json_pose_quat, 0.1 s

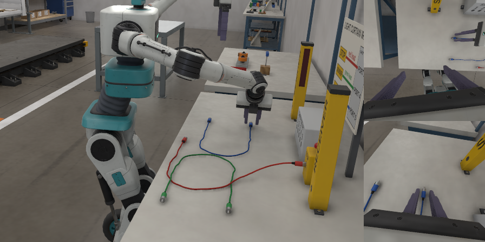R 545 -139 29, 12 63 -77, 98 -19 0, 32. L 423 122 326, 0 0 -100, 0 -100 0, 128. Base. Camera 239 -1685 573, 1 94 -34, 100 0 5
{"right": {"position": [0.545, -0.139, 0.029], "rotation": [0.218, -0.724, -0.600, -0.262], "gripper": 0.032}, "left": {"position": [0.423, 0.122, 0.326], "rotation": [0.000, -1.000, 0.000, 0.000], "gripper": 0.128}, "base": [0.000, 0.000, 0.000]}

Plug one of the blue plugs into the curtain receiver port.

{"right": {"position": [0.545, -0.136, 0.019]}, "left": {"position": [0.423, 0.122, 0.327]}}
